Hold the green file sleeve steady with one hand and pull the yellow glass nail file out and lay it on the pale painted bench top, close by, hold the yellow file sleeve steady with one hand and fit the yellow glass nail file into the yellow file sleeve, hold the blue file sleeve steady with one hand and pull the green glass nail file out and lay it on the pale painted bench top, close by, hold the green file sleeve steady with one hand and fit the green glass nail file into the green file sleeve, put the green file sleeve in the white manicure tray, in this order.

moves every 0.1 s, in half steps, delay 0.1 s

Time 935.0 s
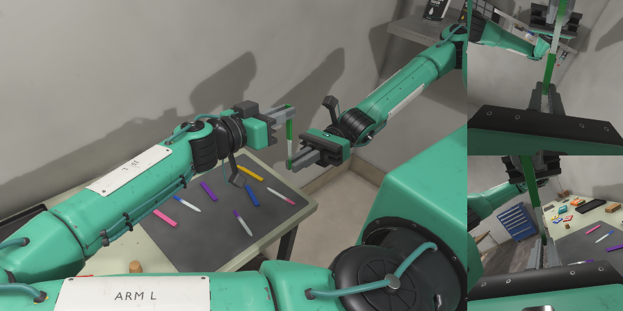C539 R538621396421509439443526578008e655581473 L535590402581501559443526578012e444583290

R496458506
R495456509
R495460507
R496466506 L502500499500500500500
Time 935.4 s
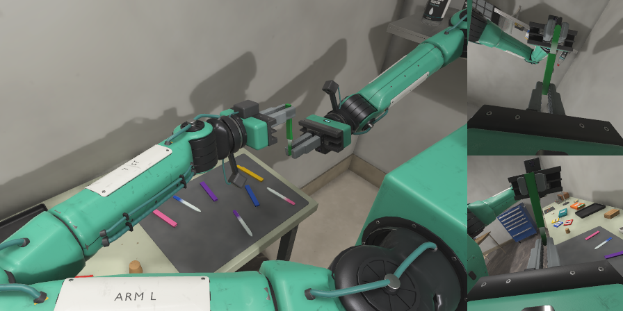C539 R537611398421509439443526578008e655570472 L535590402580500559443526578012e444583290

R497476504
R499482503
hold
hold
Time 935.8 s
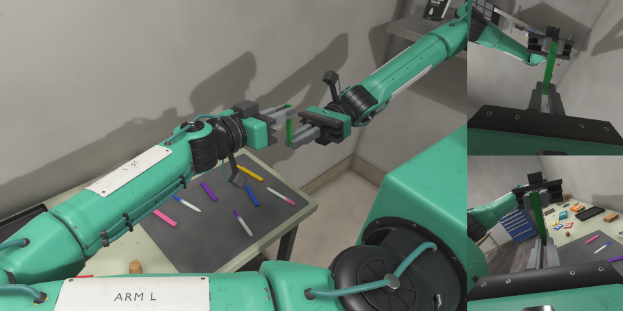C539 R536608399421509439443526578008e656567471 L535590403580500559443526578012e444583290

hold
R502496499498502501519
hold
R502498499500500500500
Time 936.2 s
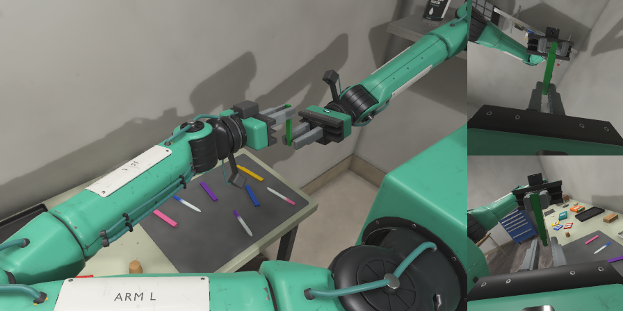C539 R536607399421508439443526578027e656567471 L535590403580500559443526578012e444583290

hold
R504500500 L489504496499500503500
R514500506 L468514493498504510500
R521498512 L453528503494508521500
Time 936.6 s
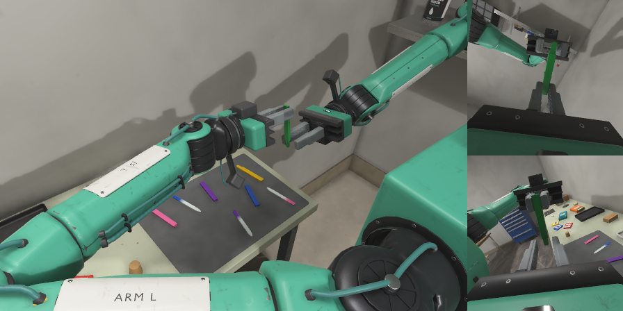C539 R537608399421509439443526578027e656567471 L533591402581502559443526578012e444583289

R525498515 L448546525489512537500
R525500515 L448560543487516546500
R523500515 L445566551486518549500
R522498514 L443566552484518550500
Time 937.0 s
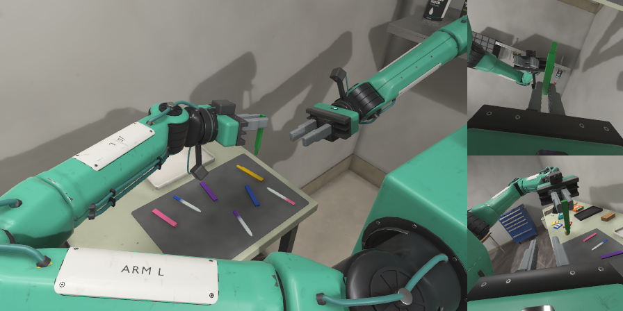C539 R542608403421509439443526578027e663563469 L520604410582532548446515583012e445568297

R518498509 L442564550484516550500e523428589
R514500506e516502497 L441564549487516551500e530432592
R512498505e515510499 L440564550487518551500e533442595
R508498503 L440562550485518552500e536456601
